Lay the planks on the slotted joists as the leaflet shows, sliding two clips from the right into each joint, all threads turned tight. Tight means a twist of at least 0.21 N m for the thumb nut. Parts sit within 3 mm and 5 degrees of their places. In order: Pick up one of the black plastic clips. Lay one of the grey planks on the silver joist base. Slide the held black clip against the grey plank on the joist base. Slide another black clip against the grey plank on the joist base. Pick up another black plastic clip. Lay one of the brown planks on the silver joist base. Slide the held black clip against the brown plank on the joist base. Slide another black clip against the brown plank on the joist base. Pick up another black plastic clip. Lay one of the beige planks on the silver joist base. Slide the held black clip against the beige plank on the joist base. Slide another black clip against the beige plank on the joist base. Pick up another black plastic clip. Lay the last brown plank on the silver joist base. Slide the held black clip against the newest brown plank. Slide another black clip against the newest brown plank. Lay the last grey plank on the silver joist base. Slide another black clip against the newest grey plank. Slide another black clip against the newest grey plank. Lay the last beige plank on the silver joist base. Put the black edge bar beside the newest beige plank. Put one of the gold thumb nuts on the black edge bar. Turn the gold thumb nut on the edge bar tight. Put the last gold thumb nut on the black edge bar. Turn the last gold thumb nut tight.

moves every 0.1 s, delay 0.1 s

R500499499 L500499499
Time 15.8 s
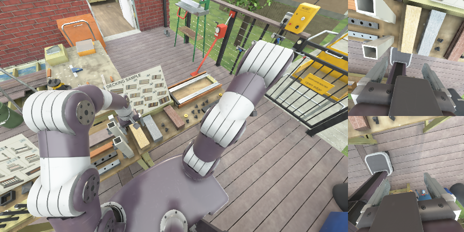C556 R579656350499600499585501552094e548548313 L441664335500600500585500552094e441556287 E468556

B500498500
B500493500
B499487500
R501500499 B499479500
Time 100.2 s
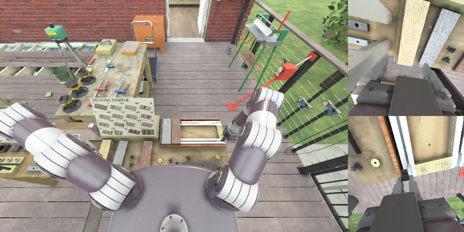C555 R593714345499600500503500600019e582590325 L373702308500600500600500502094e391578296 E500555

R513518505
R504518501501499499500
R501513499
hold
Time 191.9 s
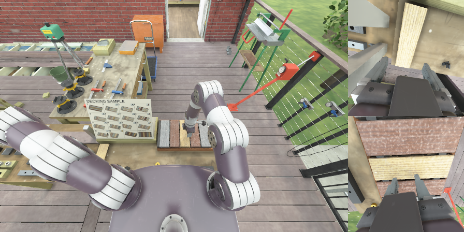C555 R519709352501600500484500599046e525585331 L371702303500600500600500503094e391578294 E500555

R449501473499495501500
R450502472499495501500
R450502472499495501500
R450501473499495501500
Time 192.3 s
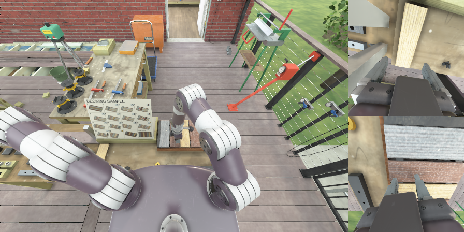C555 R498709341501600500477500597046e509585323 L371702303500600500600500503094e391578294 E500555

R450501473499495501500
R450501473500495501500
R450501473500495501500
R450501473499496501500
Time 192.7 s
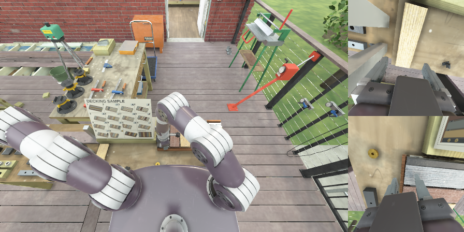C555 R478709330501600501470500595046e495586313 L371702304500600500600500503094e391578294 E500555

R449501473499496501500
R449501473499495501500
R450500473499495501500
R450500473499495501500
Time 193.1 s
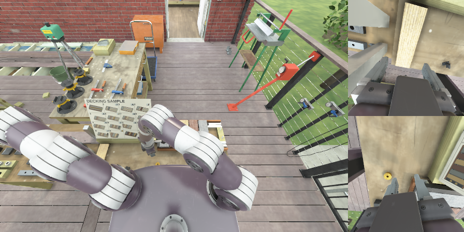C555 R460709320501600500464500593046e486588305 L371702304500600500600500503094e391578294 E500555

R450501473500495501500
R449501473500495501500
R450501473499495501500
R453501474499495501500
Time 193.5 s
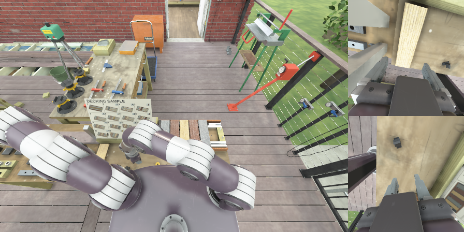C555 R437709307501600500457500590046e475596291 L371702304500600500600500503094e391578294 E500555

R458503477499496501500
R470511485500497501500
R484517492
R494513498
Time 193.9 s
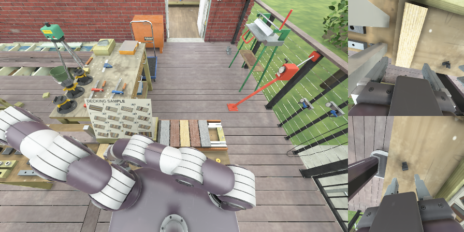C555 R424713300501600500453500588046e471606286 L372702304500600500600500503094e391578294 E500555

hold
hold
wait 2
L501499501
R501499501e500501500 Le502500498
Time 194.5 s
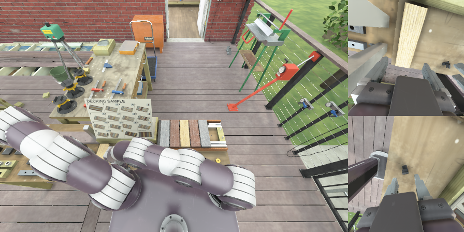C555 R424714300500600500453500588046e470608286 L372701304500600500600500503094e391578294 E500555

Re501501500 Le504501497
R501500500e501502499 Le505503496
R501500500e501503499 Le504503497
R501500501e501503500 L501500501e502502498
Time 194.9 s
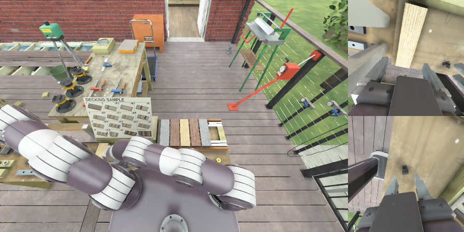C555 R424710300500600500453500588046e471604285 L372697304500600500600500503094e393574293 E500555

L501500501
hold
hold
R502507501499499500484
R502514502499498500500
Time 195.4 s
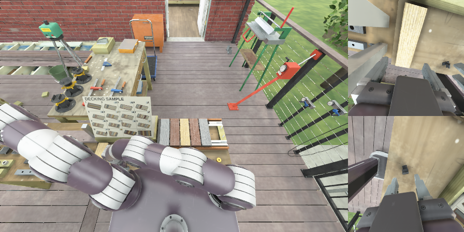C555 R424710300500600500453500588045e471604286 L372697304500600500600500503094e393574293 E500555

R502519502
R502519502500499500500
R502518501
R501515501
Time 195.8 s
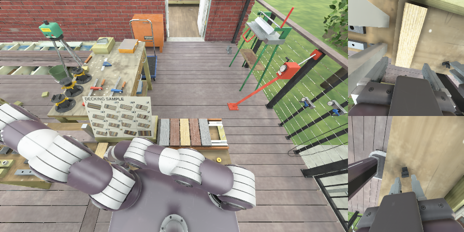C555 R424717300501600499451501587030e471611286 L372697304500600500600500503094e393574293 E500555

R501509501
hold
hold
R501499501500500500470
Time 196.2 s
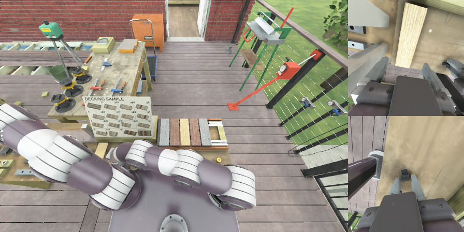C555 R424720300500600500451501587030e470613286 L372697304500600500600500503094e393574293 E500555

hold
hold
hold
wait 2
R501488501
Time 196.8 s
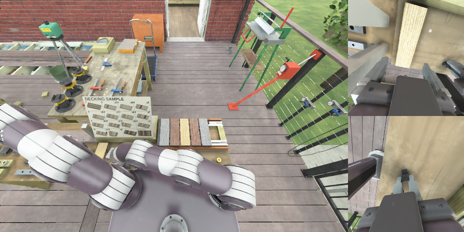C555 R424720300501600500451501587019e470613286 L372697304500600500600500503094e393574293 E500555

R502475501
R505462502
R513458503500501500500
R527465507500502500500
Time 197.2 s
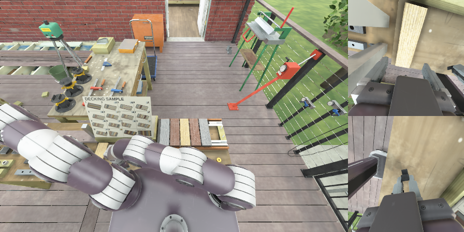C555 R426707301499600500452500588019e472599286 L372697304500600500600500503094e393574293 E500555

R542480510500503499500
R552492512499504499500
R556498513499505499500
R557500514500505499500
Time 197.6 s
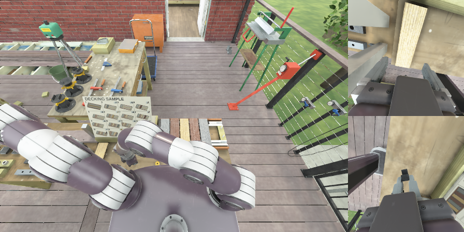C555 R445701305499600499457500590019e480585291 L372697304500600500600500503094e393574293 E500555

R557500514500505499500
R557500514500505499500
R557501514500505499500
R558501514500504499500
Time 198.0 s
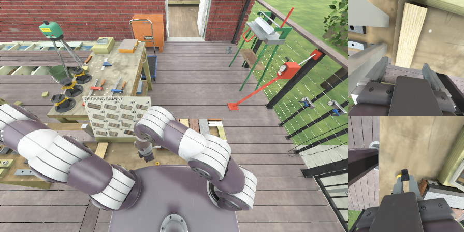C555 R468701310499600500463500593019e489579298 L371697304500600500600500503094e393574293 E500555

R558501514500504499500
R557501514500505499500
R557501514500505499500e527494525 Le501500500
R558500514500505499500
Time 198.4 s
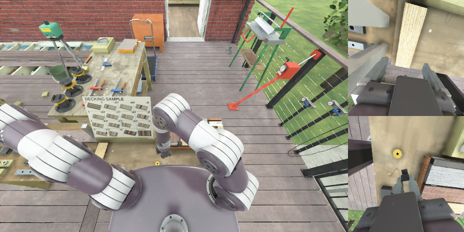C555 R490702316500600499469501595019e500576307 L371697304500600500600500503094e393574293 E500555

R558501513500505500500
R558501513500505500500
R557501513500505500500
R557500515500505499500
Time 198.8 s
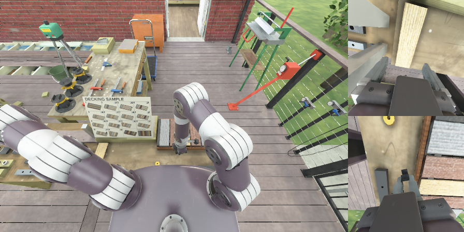C555 R513702320499600500476500597019e516575317 L371697304500600500600500503094e393574292 E500555

R557500514500504499500
R557500514500504499500
R557501513500505499500
R557501513500505499500
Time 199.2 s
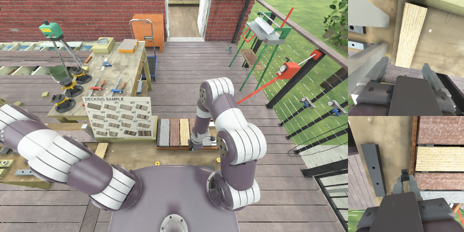C555 R536702326500600499482501598019e537575323 L371697303500600500600500503094e393574292 E500555

R557501513500505499500
R557501513500505499500
R556501514500505500500
R556501514500505500500
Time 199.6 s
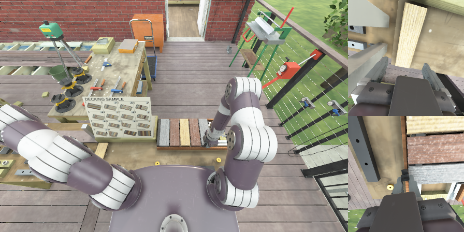C555 R559702331500600499489501599019e557575324 L371697304500600500600500503094e393574292 E500555

R557501513500505500500
R558501514500505500500
R557501513500505500500
R553501513500504499500
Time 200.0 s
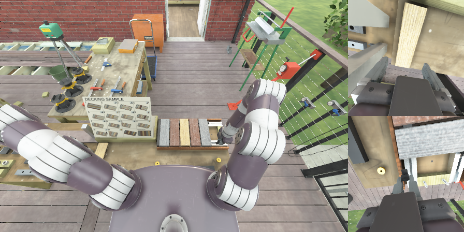C555 R581702336499600499496501600019e574577321 L371697304500600500600500503094e393574292 E500555

R545503511500503499500
R529512507500502499500
R515520504
R505520502
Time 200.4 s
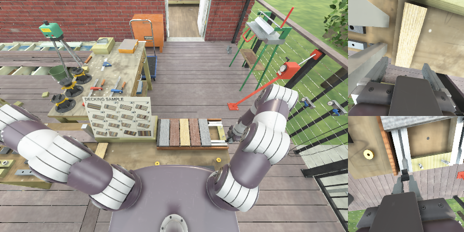C555 R594706339499600499499501600019e582583321 L371697304500600500600500503094e393574292 E500555

R502514502
R500508501
hold
hold
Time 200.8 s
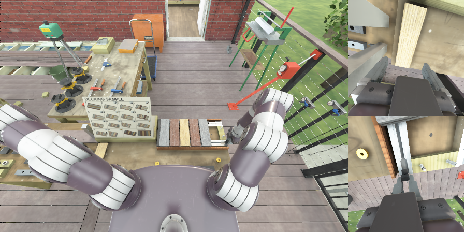C555 R594710339500600500499500600019e583586322 L371697304500600500600500503094e393574292 E500555

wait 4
R499502501
R498504501
R496506501
R496506501
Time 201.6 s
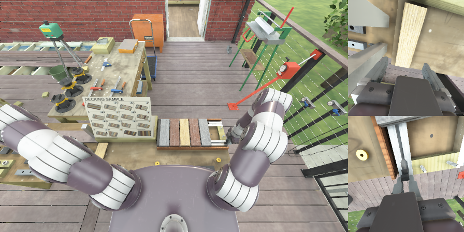C555 R593711339500600500499500600019e583587322 L371697304500600500600500503094e393574292 E500555

R496505502
R495504503
R495505503
R495507503
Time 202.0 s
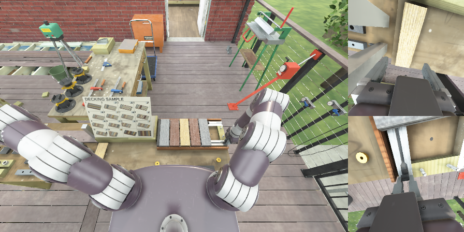C555 R591712339500600499499501600019e581588324 L371697304500600500600500503094e393574293 E500555

R497506502
R498505501
hold
hold
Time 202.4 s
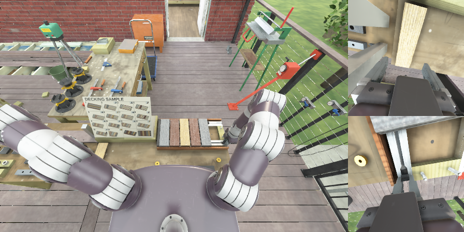C555 R590714340500600500499500600019e581589324 L371697304500600500600500503094e393574293 E500555

R500503500
hold
R498503500 L500502502500500500490
R490502500 L500510506
R480502501 L500521511500501500500
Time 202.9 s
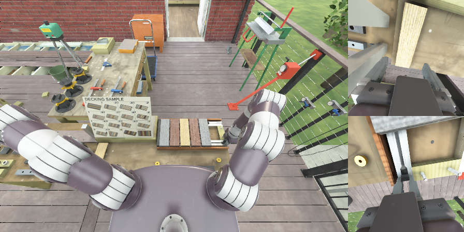C555 R590714339500600500499500600019e580589325 L371698304500600500600500503084e392576293 E500555

R469501501 L500535517500502500500
R461500501 L499543520
R461499501 L499540516500501500500
R466499501 L499533511
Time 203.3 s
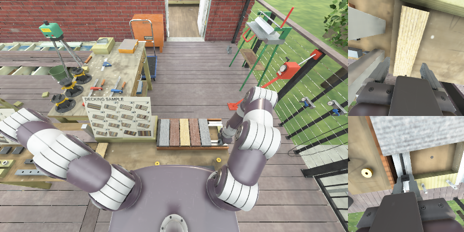C555 R576714339500600500499500600019e570588328 L371712310501600500600499501084e389590300 E500555

R475500501 L500527505
R483500501 L501522502
R491500501 L501513501
hold
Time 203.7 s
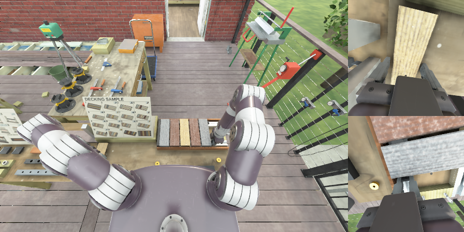C555 R567713339500600499499501600019e564587329 L371723312501600500600499500084e387599302 E500555

hold
R501500501500501500510 L501500500500500501460
R501500501500501500509 L500500500500500501460
R501501501500500500500 L500500501500500500460
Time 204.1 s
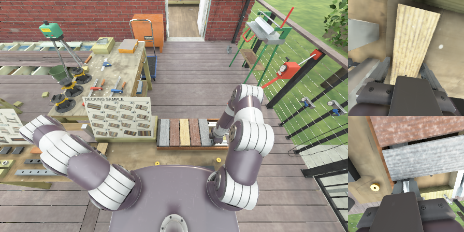C555 R567713339500600500500500600029e564587329 L371723312500600500600500500068e387599302 E500555

L500500501500501500490
L500500501500500500490
L501500501500500500490
hold
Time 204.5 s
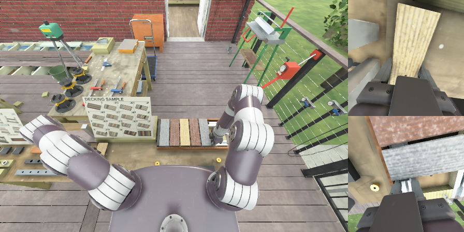C555 R567714339500600500500500600028e564588329 L371723312500600500600500500068e387599302 E500555

hold
hold
hold
R503494501 L500488501
R505488501500500500518 L500474501
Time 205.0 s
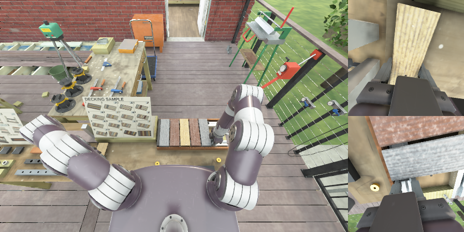C555 R567713339500600499500501600028e564587329 L371723312500600500600500500068e388598301 E500555

R506479500500501500500 L501458501
R506475498500503500482 L506451500
R511481496500508500500 L519459501
R517491495500513500500 L533474502
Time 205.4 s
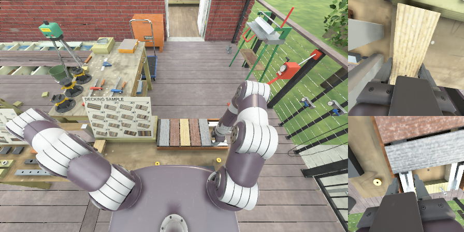C555 R569704339500600500503500600028e565579325 L372707312500600500600500500068e393582300 E500555

R522498494499516501500 L547489502
R524500494499518501500 L555496503
R525500493500519500500 L559499502
R526500492500519499500 L559499502
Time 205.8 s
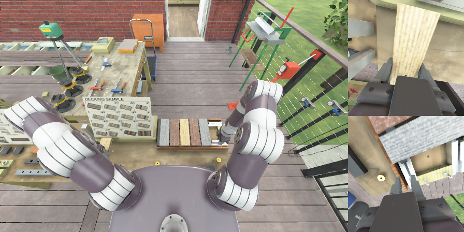C555 R578703336499600500526501596028e573578322 L391702312500600500600500500068e403576305 E500555

R526500492500519500500 L559500502
R525500492500519500500 L558500503
R525500493500519500500 L558499503
R525500492500519500500 L559499502
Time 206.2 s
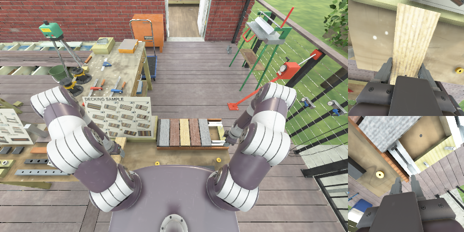C555 R588703332500600500552500586028e580578318 L415702313499600500600501500068e418575314 E500555

R525500492499519500500 L559499502
R525500492499519500500 L559500502
R524500492500519499500 L558500502
R524499492500519499500 L559500502
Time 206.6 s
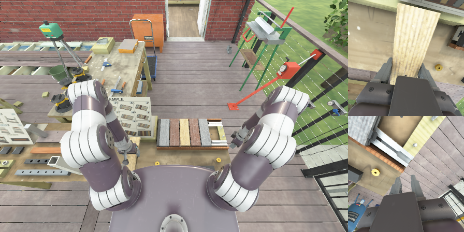C555 R598703329499600500573501568028e587579314 L439702314499600500600501500068e441576322 E500555

R524499492500519500500 L558499503
R525499492500518500500 L558499502
R524500492500518500500 L558499503
R524500492500519500500 L558499503
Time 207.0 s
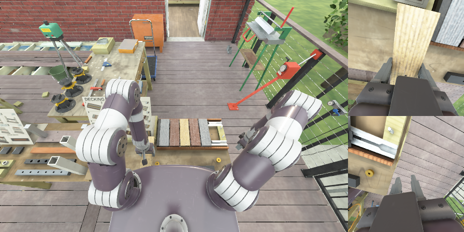C555 R608702325499600500589500546028e593579309 L462702314499600500600501500068e467575320 E500555

R524499492500519500500 L558499503
R524499492499519499500 L558499503500500498500
R523499492499519499500 L558499503
R522499493500518500500 L557499503
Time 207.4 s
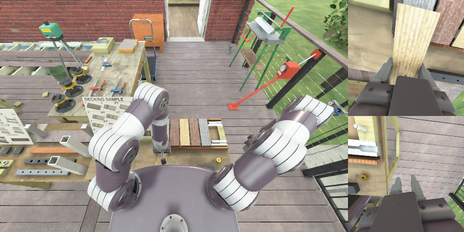C555 R618702322500600500598500520028e598581305 L486702315499600500600501501068e486575312 E500555

R519499495500515500500 L558499504
R514499496500511500500 L557500504
R506500498500506499500 L558499504
R501499500500502499500 L558499503
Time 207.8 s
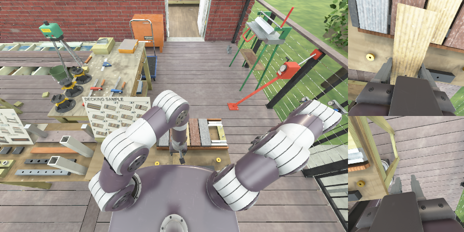C555 R624702320499600500600501502028e601581303 L506702316499600500600501501068e496577307 E500555

L558499503
R499500501 L558499503
L558498504
R499500501 L558498504
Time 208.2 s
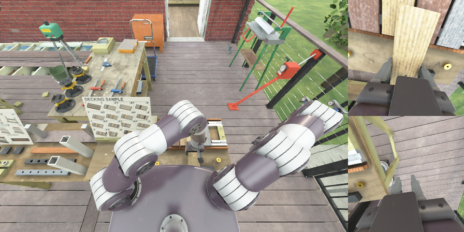C555 R625702319500600500600500500028e601582303 L533702317499600500600501500068e509583300 E500555

L558499503
L558499503
L558499503
L556498504
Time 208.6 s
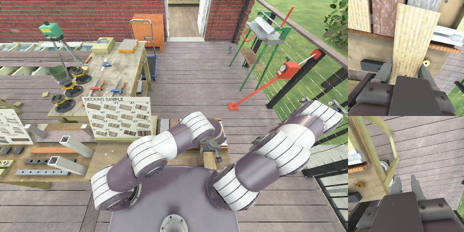C555 R625702319500600500600500500028e600581303 L553702317499600500600501500068e515591297 E500555

L547499503
L535499503
L519499502
hold
